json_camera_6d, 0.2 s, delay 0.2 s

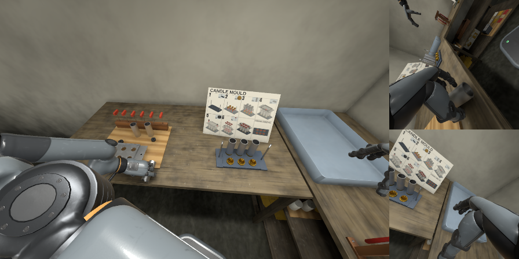R 504 120 375, 1 72 70, 32 -66 68, 96, tips 17 -13 122, 29 106 123, 6 107 125, -18 107 121. L -236 216 655, 8 38 92, -100 1 9, 36, tips 17 -11 124, 27 -82 125, 6 -44 75, -13 -40 67. Base. Head 27 45. Camera 647, 0 -71 -70
{"right": {"position": [0.504, 0.120, 0.375], "rotation": [-0.948, -0.216, 0.233, 0.318, -0.662, 0.679], "gripper": 0.096, "thumb": [0.017, -0.013, 0.122], "index": [0.029, 0.106, 0.123], "middle": [0.006, 0.107, 0.125], "ring": [-0.018, 0.107, 0.121]}, "left": {"position": [-0.236, 0.216, 0.655], "rotation": [-0.026, 0.927, -0.374, -0.996, 0.007, 0.088], "gripper": 0.036, "thumb": [0.017, -0.011, 0.124], "index": [0.027, -0.082, 0.125], "middle": [0.006, -0.044, 0.075], "ring": [-0.013, -0.040, 0.067]}, "base": [0.000, 0.000, 0.000], "head": [0.473, 0.779]}

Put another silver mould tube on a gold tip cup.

{"right": {"position": [0.504, 0.120, 0.375], "rotation": [-0.948, -0.216, 0.233, 0.318, -0.661, 0.679], "gripper": 0.096, "thumb": [0.017, -0.013, 0.122], "index": [0.029, 0.106, 0.124], "middle": [0.006, 0.107, 0.125], "ring": [-0.018, 0.107, 0.121]}, "left": {"position": [-0.237, 0.216, 0.655], "rotation": [-0.026, 0.927, -0.374, -0.996, 0.007, 0.087], "gripper": 0.027, "thumb": [0.017, -0.017, 0.124], "index": [0.027, -0.077, 0.125], "middle": [0.006, -0.044, 0.075], "ring": [-0.013, -0.040, 0.067]}, "base": [0.000, 0.000, 0.000], "head": [0.472, 0.779]}
